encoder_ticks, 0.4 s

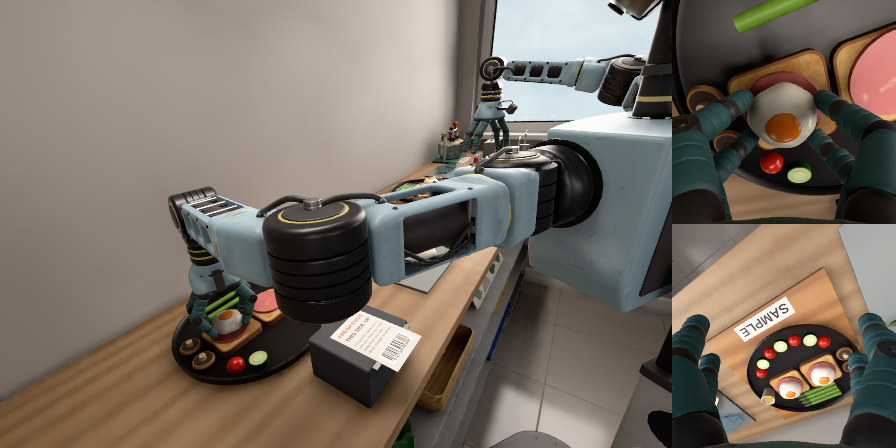R joints 117 31 -105 65 -69 99 122, 564 -215 219, 0 0 -100, 0 100 0, 112, tips 19 -66 131, 19 66 131, -19 66 131, -19 -66 131. L joints 85 104 -89 87 -88 86 -96, 312 629 41, 0 0 -100, 20 -98 0, 45, tips 19 30 131, 19 -31 131, -19 -30 131, -19 29 131. Torso joints 649. Base. Camera -210 573 418, 87 -30 -39, -35 -93 -8
3379,2402,849,2787,1264,3174,3441,112,19,-66,131,19,66,131,-19,66,131,-19,-66,131,3011,3236,1041,3033,1044,3029,954,45,19,30,131,19,-31,131,-19,-30,131,-19,29,131,649,0,0,2048

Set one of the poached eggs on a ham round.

3379,2402,849,2787,1264,3174,3441,112,19,-66,131,19,66,131,-19,66,131,-19,-66,131,3008,3237,1037,3038,1042,3021,958,30,19,26,130,19,-26,130,-19,-25,130,-19,24,130,649,0,0,2048
